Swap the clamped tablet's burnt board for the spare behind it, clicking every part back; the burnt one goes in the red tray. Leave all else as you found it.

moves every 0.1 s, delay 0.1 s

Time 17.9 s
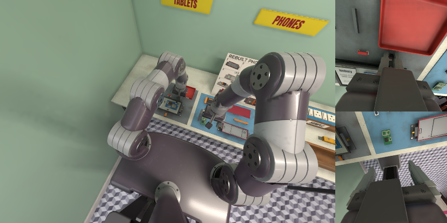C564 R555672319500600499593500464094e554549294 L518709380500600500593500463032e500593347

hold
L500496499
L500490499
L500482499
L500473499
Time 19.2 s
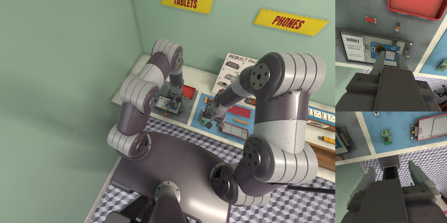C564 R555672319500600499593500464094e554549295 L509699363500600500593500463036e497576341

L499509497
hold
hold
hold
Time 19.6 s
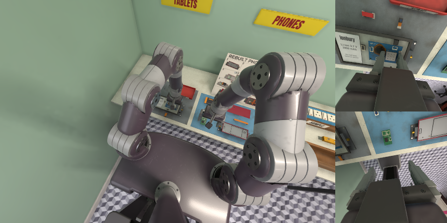C564 R555672319500600499593500464094e554549295 L508703361500600500593500463036e497579341

hold
L500500499500500500464
hold
L500500499
hold
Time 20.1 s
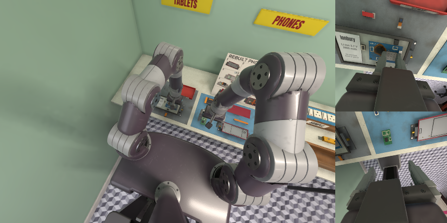C564 R555672319500600499593500464094e554549295 L508703361500600500593500463027e498579341

hold
hold
hold
L500493499
L500487497
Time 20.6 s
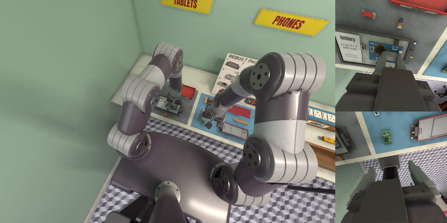C564 R555672319500600499593500464094e554549295 L508703361500600500593500463027e497579341

L502482489
L503484478
L506489465
L507497457
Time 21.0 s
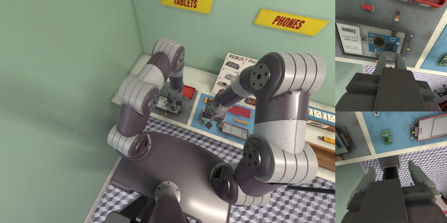C564 R555672319500600499593500464094e554549294 L509697355500600501593500463027e498573337

L507510459
L505520468
L502526482
L501526493
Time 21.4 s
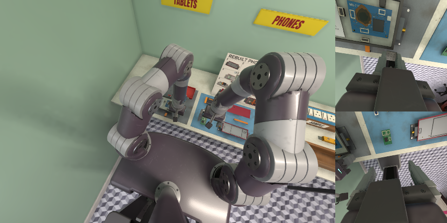C564 R555672319500600499593500464094e554549295 L512702341499600500593500463027e504574332

L500521498
L499514499
L499506499
hold
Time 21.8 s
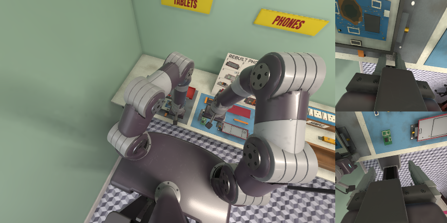C564 R555672319500600499593500464094e554549294 L512709340500600500593500463027e506583333

hold
hold
L500500499500500500540
L500500499500500500540
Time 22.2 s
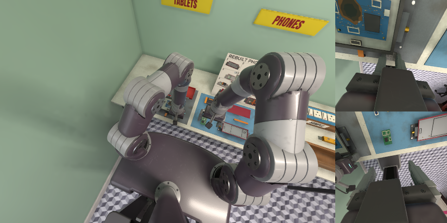C564 R555672319500600499593500464094e554549295 L512710340500600500593500463029e506583333

L500499500500500500540
L499499500500500500526
hold
L500499499
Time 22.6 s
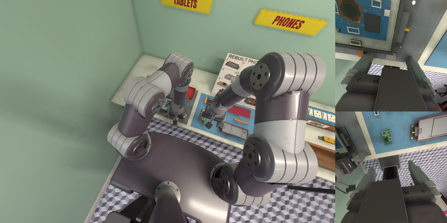C564 R555672319500600499593500464094e554549295 L512710340500600500593500463093e506583333

L500498499
L500493499
Re500500501 L500487499e495489494
L500479499
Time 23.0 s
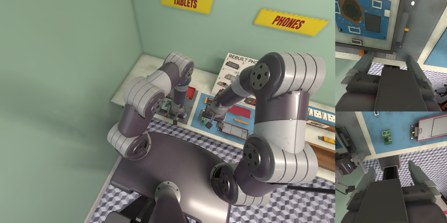C564 R555672319500600499593500464094e554549295 L512708340500600500593500463093e506582333

L498474502
L492476514
L487482528
L483490536
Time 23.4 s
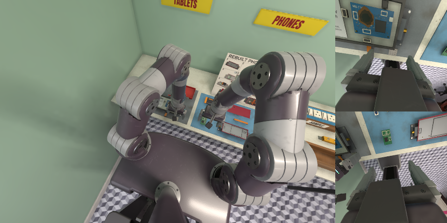C564 R555672319500600499593500464094e554549295 L510699344500600500593500463093e502574331

L483497537
L485504531
L488508523
L493509512
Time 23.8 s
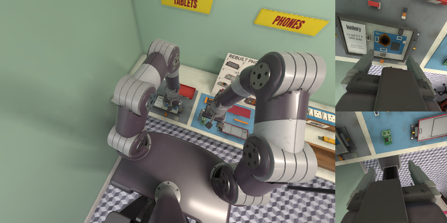C564 R555672319500600499593500464094e554549295 L505698356500600499593499463093e494574337

L498508505
L500505501
L500502499501500500500
hold
